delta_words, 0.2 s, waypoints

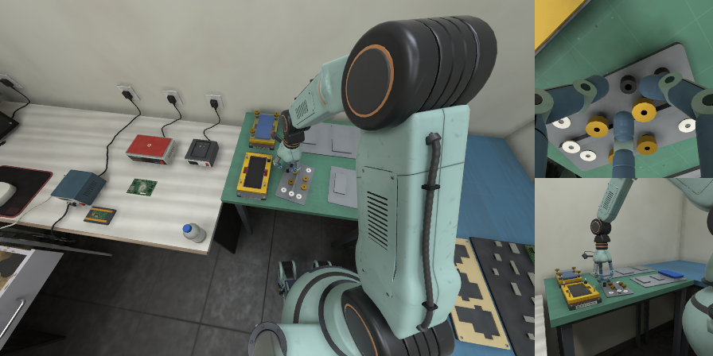R 84 634 412, 0 100 1, 98 0 22, 29, tips 0 -22 147, 19 12 147, -19 11 147. Base. Camera 1503, 0 87 49, 100 0 0

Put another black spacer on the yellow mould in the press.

R left 1 down 21 near 3 cw 3 close 10t500504498i495497498m505497498 B500500500
